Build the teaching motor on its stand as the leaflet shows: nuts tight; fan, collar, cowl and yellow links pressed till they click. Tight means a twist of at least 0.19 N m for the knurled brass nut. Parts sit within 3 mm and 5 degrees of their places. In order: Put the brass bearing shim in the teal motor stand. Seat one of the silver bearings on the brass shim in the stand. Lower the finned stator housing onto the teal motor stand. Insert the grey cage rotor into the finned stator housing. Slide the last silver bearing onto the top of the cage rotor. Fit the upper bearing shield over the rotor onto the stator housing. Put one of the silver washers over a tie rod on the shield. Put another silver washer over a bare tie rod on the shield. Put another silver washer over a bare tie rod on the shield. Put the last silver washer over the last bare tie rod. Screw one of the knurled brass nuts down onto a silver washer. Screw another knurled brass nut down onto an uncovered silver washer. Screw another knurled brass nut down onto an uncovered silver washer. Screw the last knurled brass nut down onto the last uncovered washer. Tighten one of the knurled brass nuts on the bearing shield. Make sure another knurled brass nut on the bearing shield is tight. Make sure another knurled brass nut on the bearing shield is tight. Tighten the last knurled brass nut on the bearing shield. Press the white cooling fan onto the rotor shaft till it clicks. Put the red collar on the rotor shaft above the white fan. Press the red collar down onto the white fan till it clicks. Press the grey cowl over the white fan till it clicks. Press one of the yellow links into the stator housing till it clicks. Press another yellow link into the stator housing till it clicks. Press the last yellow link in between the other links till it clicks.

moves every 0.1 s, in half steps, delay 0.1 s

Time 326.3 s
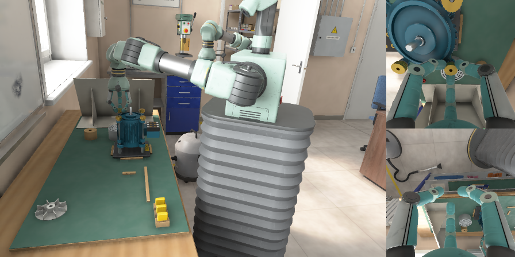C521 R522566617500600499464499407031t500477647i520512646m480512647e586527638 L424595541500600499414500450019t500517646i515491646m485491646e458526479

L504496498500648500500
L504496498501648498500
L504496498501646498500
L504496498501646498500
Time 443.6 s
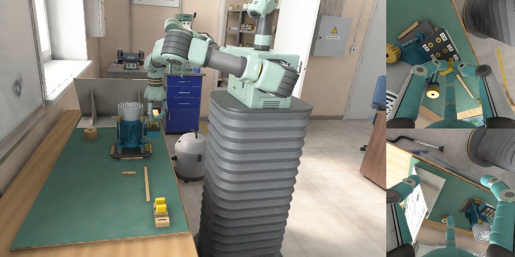C521 R475566617500600500513500401118t500433647i558533647m442533647e520526667 L465601530500600500598500520010t500512645i512494646m489493646e491519469

L504500498
hold
hold
hold
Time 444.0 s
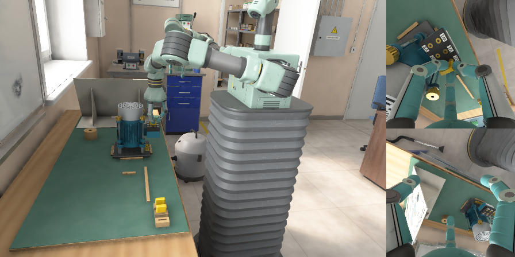C521 R475566617500600500513500401118t500433647i558533647m442533647e520526667 L465602530500600500598500520010t500512645i512494646m489493646e491519469

L503500499t500487494i481510488m519509489
L503506499t500481489i473514480m526514481
L503512499t500480488i473514479m527514480
L502514497t500486492i479511486m520510487
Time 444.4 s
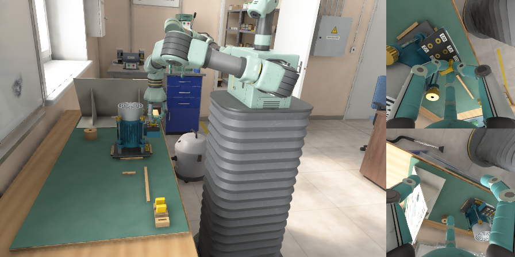C521 R475566617500600500513500401118t500433647i558533647m442533647e520526667 L465602530500600500598500520008t500511645i511494646m489493646e491520469

L502512497t500488493i480510487m519509488
L502510497
L502514497t500485492i477511485m522510486
L502516497t500483490i475512482m524512483
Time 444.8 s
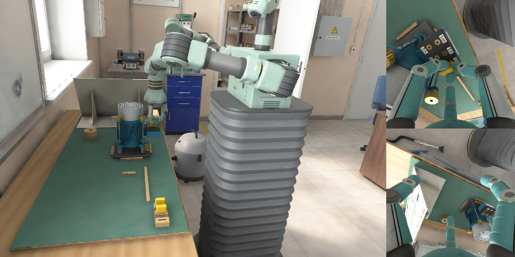C521 R475566617500600500513500401118t500433647i558533647m442533647e520526667 L465604530500600500598500520008t500512645i511494645m489494645e491521469

R501498498 L502518497t501481488i473513479m526513481
Li473513480
L501516496
Li474514481m525515481
hold
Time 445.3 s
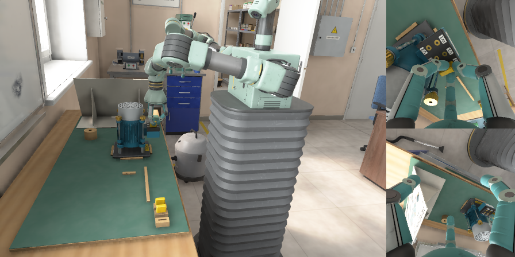C521 R476566617500600500512500401118t500433647i558533647m442533647e520526667 L465605530500600500598500520007t500511645i511495645m490494645e491521469

hold
L501498498
L502496497t500485492i480510487m520511487
Lt500495497i492504496m507504496
Lt500501500i501500500m499500500
Lt500501500i501499500m499499500
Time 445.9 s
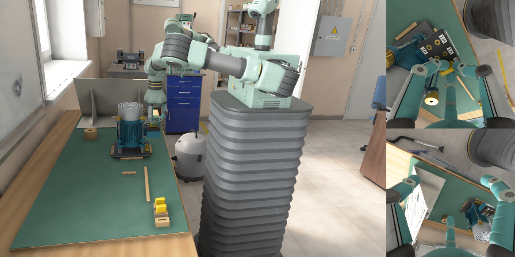C521 R475566617500600500513500401118t500433647i558533647m442533647e520526667 L465604530500600500598500520009t500513645i512495645m489495645e491521469

Lt500501500i501499500m499499500
hold
Li500499499
Lt500500499
L501494498
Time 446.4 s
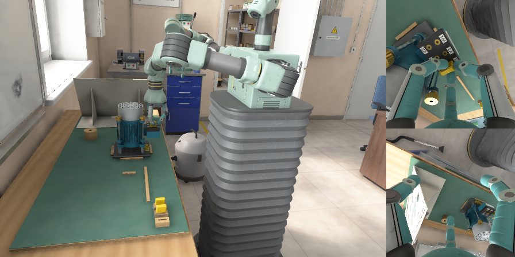C521 R475566617500600500513500401118t500433647i558533647m442533647e520526667 L465604530500600500598500520013t500515645i514494645m487494645e491521469

L502474497
L503448495
L505430482
L510428463500494500500i500499500m499499500
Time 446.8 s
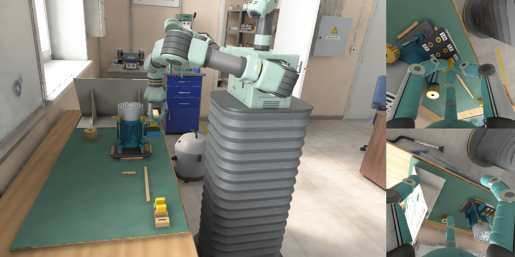C521 R475566617500600500513500401118t500433647i558533647m442533647e520526667 L465598529500600500598500520014t500515645i514494645m487494645e492517468

L515450428500464500500t500502501i501498501m498498500
L519476400500430500500t500503502i502498502m497497501
L521504379500404500500
L522522375500396500500t500502501i501499501
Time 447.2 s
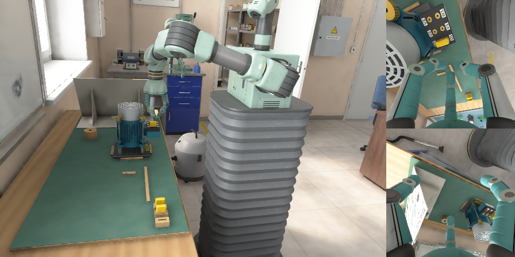C521 R475566617500600500513500401118t500433647i558533647m442533647e520526667 L468592515500600500587500550019t500518646i516492646m485491646e497512454

L523532376500394500500i501499500
L524536379500394500500
L524538379500394500500
L522538378500394500500
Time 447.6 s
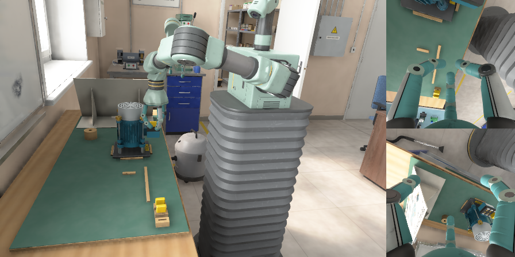C521 R475566617500600500513500401118t500433647i558533647m442533647e520527667 L470598497500600500548500588021t500519646i516491646m484491646e501515440

L522540378500394500500
L522540378500394500500
L522538378500394500500
L522538378500394500500
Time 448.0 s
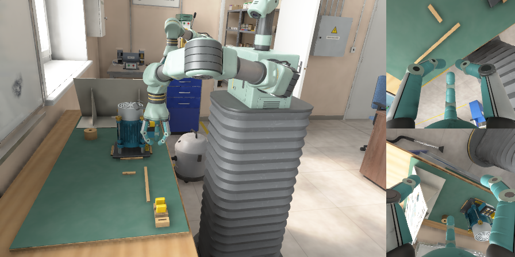C521 R475566617500600500512500401118t500433647i558533647m442533647e520527667 L474605476500600500488500599021t500519646i517491646m484491646e510521423

L522538378500394500500
L522538378500394500500
L522540378498394499500
L522538378498394499500
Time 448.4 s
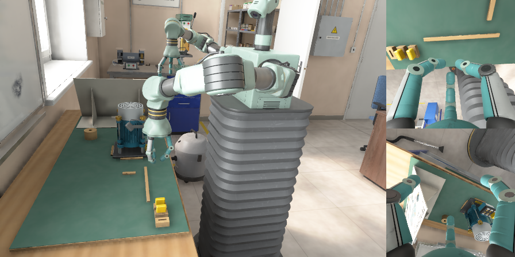C521 R475566617500600500512500401118t500433647i558533647m442533647e520527667 L477612453500600501426500567021t500519646i517491646m484491646e525529406

L523538380498394499500
L521536386499394502500
L519530404499394502500e553526468
L514522425499400502500
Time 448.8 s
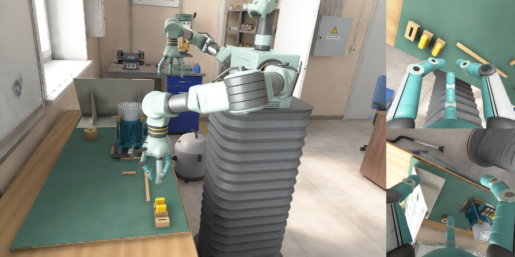C521 R475566617500600500512500401118t500433647i558533647m442533647e520527667 L480618435500600500402500519021t500519646i517491646m484491646e534534400

L510512456500430500500
L505504479500462500500
hold
hold
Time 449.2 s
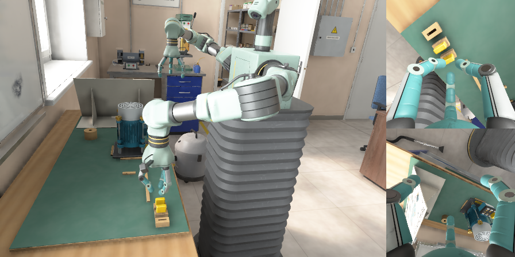C521 R475566617500600500512500401118t500433647i558533647m442533647e520527667 L481621428500600500402500480021t500519646i517491646m484491646e540537396

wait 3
L502498501
L502498504
hold
hold
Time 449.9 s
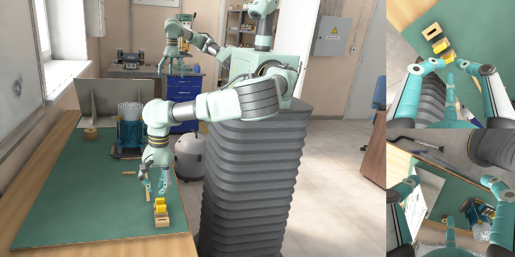C521 R475566617500600500513500401118t500433647i558533647m442533647e520527667 L481621428500600500402500479021t500519646i517491646m484491646e540537396

hold
hold
L503518502500504500500
L505540503500506500500
L505556503
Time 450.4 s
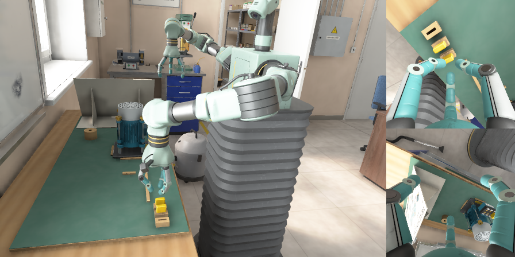C521 R475566617500600500513500401118t500433647i558533647m442533647e520527667 L481621428500600500402500480021t500519646i517491646m484491646e540537397

L503552502
L503534499
L503516499
hold
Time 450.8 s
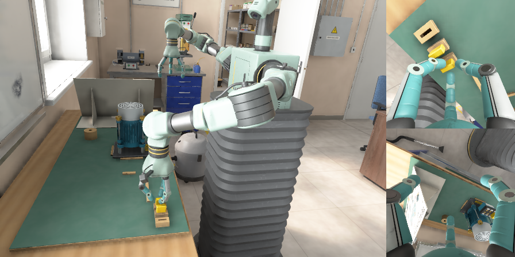C521 R475566617500600500512500401118t500433647i558533647m442533647e520527667 L482630429500600500402500482021t500519646i517491646m484491646e538542397

Lt500496500i497501500m503502500
Lt500495500i497502500
Lt500495500i496502500m504502500
Lt500496500i496502500m504502500
